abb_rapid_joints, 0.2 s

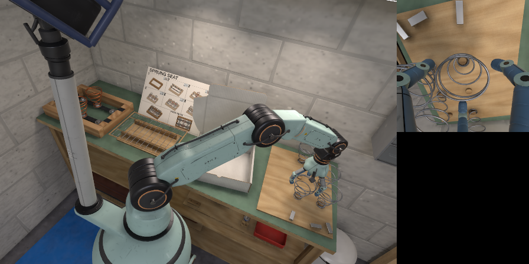R joints 48 55 58 6 63 -103, 421 -493 900, -1 0 -100, 62 79 -1, 105, tips 0 -61 147, 53 30 147, -52 30 147. Torso joints 277. Base. Camera -355 -264 1715, 69 27 -67, 42 -91 7
MoveAbsJ [48.2,54.6,58.0,6.1,62.5,-102.6], vmax, fine, tool0;
g_MoveTo 105.2;
Set_thumb [0.0,-60.7,147.0];
Set_index [52.7,30.3,146.8];
Set_middle [-52.4,29.9,146.7];
Set_torso [277.3];
Set_base [0.0,0.0,0.0];

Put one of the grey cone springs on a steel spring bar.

g_MoveTo 87.6;
Set_thumb [0.0,-53.7,147.0];
Set_index [45.7,26.3,146.8];
Set_middle [-45.9,26.4,146.7];
Set_base [0.0,0.2,0.0];
